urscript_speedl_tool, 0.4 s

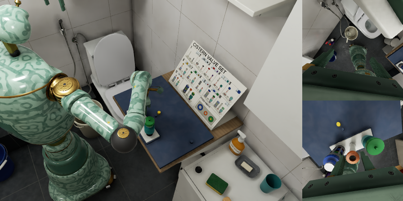R -35 951 685, 1 100 0, 34 0 -94, 47. L -528 723 1227, 0 100 0, 87 0 -50, 110. Base. Camera 1115, 1 79 61, 100 -1 0

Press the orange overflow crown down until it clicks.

speedl(in_tool([0.001, 0.002, -0.038, 0.00, 0.00, 0.00]), a=5) # right
rq_move(146) # right
speedl(in_tool([0.000, 0.000, 0.000, 0.00, 0.00, 0.00]), a=5) # left
rq_move(0) # left
set_base([0.000, 0.000, 0.000])
